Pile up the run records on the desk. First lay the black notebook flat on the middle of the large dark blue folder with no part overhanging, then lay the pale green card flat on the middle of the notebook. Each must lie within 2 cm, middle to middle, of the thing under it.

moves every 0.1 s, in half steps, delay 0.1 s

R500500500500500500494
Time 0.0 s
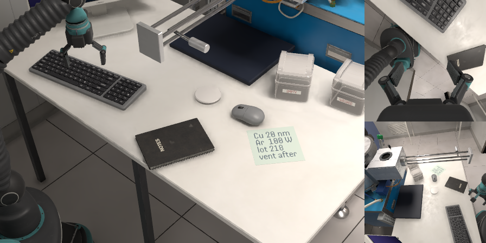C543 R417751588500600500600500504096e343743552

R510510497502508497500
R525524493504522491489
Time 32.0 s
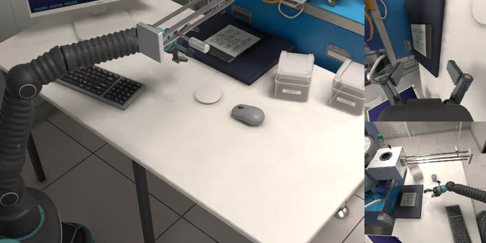C543 R496773640557556561462583459096e375750566

hold
hold
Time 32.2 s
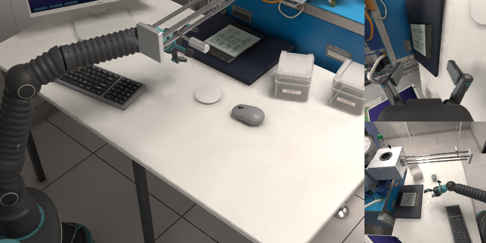C543 R496773640556556561462583459096e375750566

hold
hold
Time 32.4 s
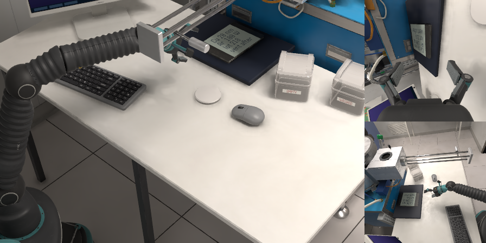C543 R496773640556556561462583459096e375750566

hold
hold
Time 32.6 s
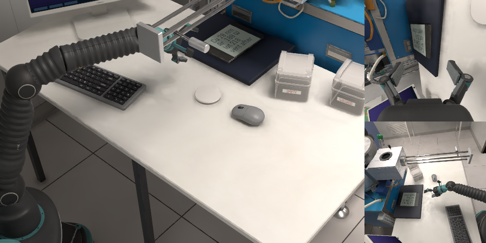C543 R496773640556556561462583459096e375750566

hold
hold
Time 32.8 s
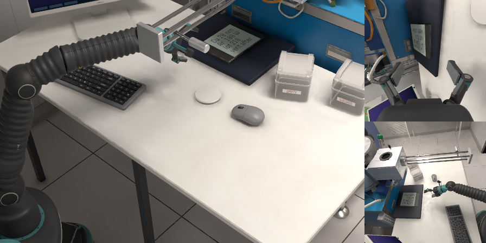C543 R496773640556556561462583459096e375750566

done
